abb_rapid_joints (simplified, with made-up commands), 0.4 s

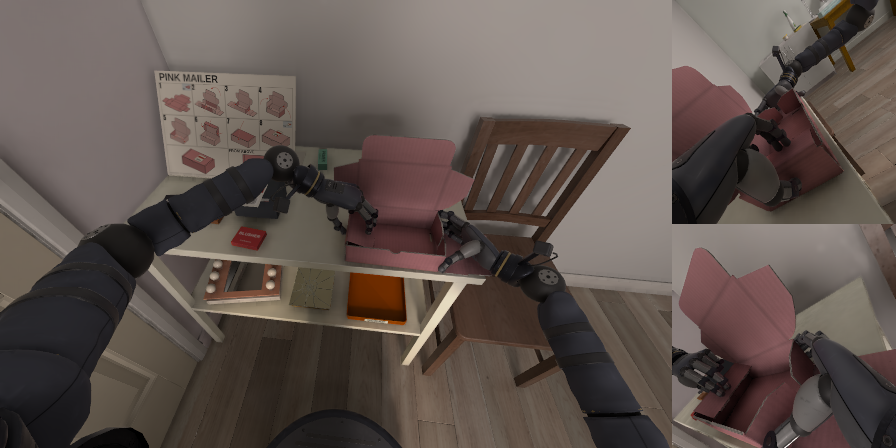R joints 8 34 -8 94 110 -44 5, 544 -179 800, 3 98 -19, 100 -1 9, 96, tips 16 -33 110, 21 127 110, 4 126 111, -13 122 112, -28 117 92. L joints 64 30 -66 83 109 -60 -55, 541 6 818, -1 -31 -95, 4 95 -31, 45, tips 15 -18 124, 24 -77 125, 7 -79 126, -10 -41 66, -21 -39 60. Torso joints 561. Base. Head 6 47. Camera 128 9 1273, 68 7 -73, 10 -99 0
T_ROB_R: MoveAbsJ [8.2,34.1,-7.9,93.6,110.0,-44.5,4.7], v10, fine, tool0;
T_ROB_R: g_MoveTo 96.0;
T_ROB_R: Set_thumb [15.8,-32.8,109.7];
T_ROB_R: Set_index [21.3,126.6,110.3];
T_ROB_R: Set_middle [3.9,126.2,111.3];
T_ROB_R: Set_ring [-12.8,121.5,112.3];
T_ROB_R: Set_little [-28.0,117.5,91.9];
T_ROB_L: MoveAbsJ [64.2,30.3,-65.9,83.1,109.2,-60.2,-54.8], v10, fine, tool0;
T_ROB_L: g_MoveTo 45.4;
T_ROB_L: Set_thumb [15.1,-17.5,124.3];
T_ROB_L: Set_index [23.7,-77.2,125.2];
T_ROB_L: Set_middle [6.9,-78.6,125.7];
T_ROB_L: Set_ring [-10.3,-40.6,65.7];
T_ROB_L: Set_little [-21.5,-39.0,59.9];
Set_torso [561.3];
Set_base [0.0,0.0,0.0];
Set_head [5.9,47.0];

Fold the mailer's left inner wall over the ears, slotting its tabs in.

T_ROB_R: MoveAbsJ [8.0,33.0,-7.7,92.3,111.3,-45.2,4.0], v20, fine, tool0;
T_ROB_R: Set_thumb [15.7,-31.5,110.6];
T_ROB_R: Set_index [21.3,125.7,110.9];
T_ROB_R: Set_middle [3.9,125.9,111.6];
T_ROB_R: Set_ring [-12.8,121.3,112.3];
T_ROB_R: Set_little [-29.3,118.5,90.9];
T_ROB_L: MoveAbsJ [61.6,30.4,-63.5,80.8,112.1,-60.6,-60.0], v30, fine, tool0;
T_ROB_L: g_MoveTo 24.0;
T_ROB_L: Set_thumb [15.3,-25.4,123.3];
T_ROB_L: Set_index [23.7,-73.5,125.2];
T_ROB_L: Set_middle [6.0,-73.8,124.8];
T_ROB_L: Set_ring [-10.4,-40.7,65.5];
T_ROB_L: Set_little [-21.2,-38.9,59.4];
Set_head [5.8,47.0];
